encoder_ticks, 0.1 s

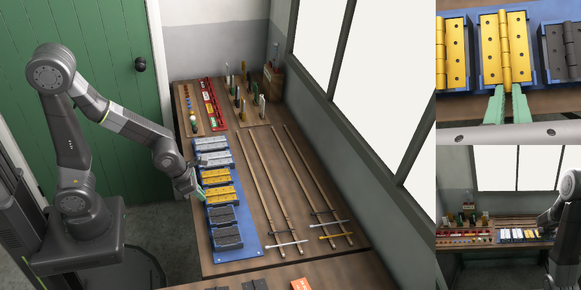R joints 0 15 115 0 23 1, 465 -62 37, 44 0 -90, 0 -100 0, 9. Torso joints 359. Base. Camera 398 -806 881, 13 76 -64, 98 -18 -2
2042,2222,3359,2045,2315,2059,9,359,0,0,2048

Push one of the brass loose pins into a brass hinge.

2042,2222,3359,2045,2315,2059,24,359,0,0,2048
